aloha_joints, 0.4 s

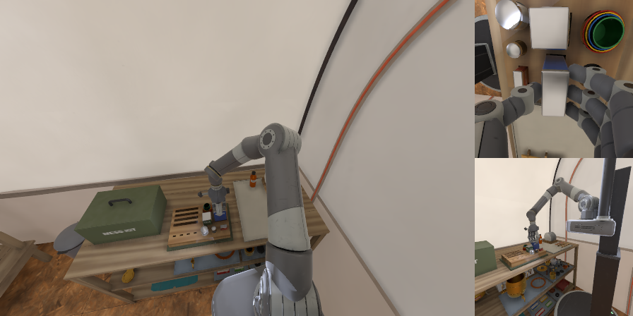R joints 22 51 40 106 -54 55 32, 544 95 138, -14 2 -99, 98 -12 -15, 30, tips 0 -26 175, 30 26 178, 0 26 178, -30 27 178. Torso joints 840. Base. Camera 22 133 959, 74 -21 -64, -27 -96 0
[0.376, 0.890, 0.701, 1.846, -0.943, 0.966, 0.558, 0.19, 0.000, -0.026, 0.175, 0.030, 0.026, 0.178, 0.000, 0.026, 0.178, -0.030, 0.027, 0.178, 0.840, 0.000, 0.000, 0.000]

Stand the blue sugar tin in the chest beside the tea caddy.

[0.369, 0.901, 0.692, 1.839, -0.947, 0.959, 0.562, 0.10, 0.000, -0.017, 0.173, 0.030, 0.021, 0.176, 0.000, 0.022, 0.176, -0.030, 0.022, 0.176, 0.840, 0.000, 0.000, 0.000]
